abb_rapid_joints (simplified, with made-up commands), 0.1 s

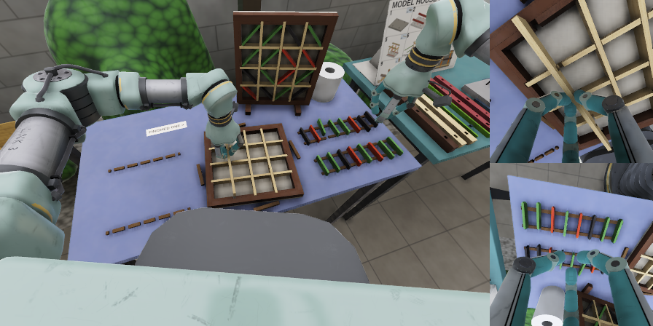R joints 87 49 -82 83 -132 117 84, 553 -349 177, 0 0 -100, 0 100 0, 20, tips 0 -18 147, 16 9 146, -16 9 146. L joints 80 27 -95 101 -130 96 -31, 478 88 55, 0 -3 -100, 22 -97 3, 1, tips 0 12 146, 5 -5 145, -5 -5 146. Torso joints 378. Base. Camera 97 3 599, 54 4 -84, 7 -100 0
T_ROB_R: MoveAbsJ [87.1,49.5,-82.2,83.2,-131.9,117.0,84.3], v10, fine, tool0;
T_ROB_R: g_MoveTo 20.1;
T_ROB_R: Set_thumb [0.0,-18.4,146.8];
T_ROB_R: Set_index [15.6,8.7,146.2];
T_ROB_R: Set_middle [-15.6,8.7,146.2];
T_ROB_L: MoveAbsJ [79.7,26.7,-95.5,100.6,-129.8,96.0,-31.1], v10, fine, tool0;
T_ROB_L: g_MoveTo 1.3;
T_ROB_L: Set_thumb [0.0,12.1,146.3];
T_ROB_L: Set_index [5.0,-5.0,144.8];
T_ROB_L: Set_middle [-4.9,-4.7,145.8];
Set_torso [378.0];
Set_base [0.0,0.0,0.0];

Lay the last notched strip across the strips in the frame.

T_ROB_R: g_MoveTo 20.3;
T_ROB_R: Set_thumb [0.0,-17.7,146.0];
T_ROB_R: Set_index [15.9,9.0,146.3];
T_ROB_R: Set_middle [-15.9,9.0,146.3];
T_ROB_L: MoveAbsJ [79.6,26.3,-95.5,100.6,-129.5,95.6,-31.9], v60, fine, tool0;
T_ROB_L: g_MoveTo 29.8;
T_ROB_L: Set_thumb [0.0,-14.6,128.5];
T_ROB_L: Set_index [-23.2,13.5,119.2];
T_ROB_L: Set_middle [23.7,14.1,118.4];
Set_base [0.3,-0.1,0.0];
